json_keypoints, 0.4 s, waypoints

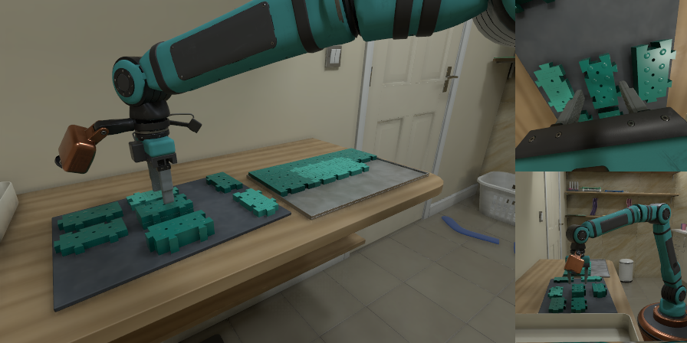R 735 378 70, 0 0 -100, -100 -1 0, 65. Camera 177 508 316, 77 -52 -36, -57 -82 -2
{"arm": {"points": [735.6, 378.5, 189.9, 777.8, 378.7, 69.8, 693.2, 377.4, 69.9]}}

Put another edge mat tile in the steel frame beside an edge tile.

{"arm": {"points": [735.9, 378.2, 161.0, 778.0, 378.3, 41.0, 693.5, 377.0, 41.1]}}
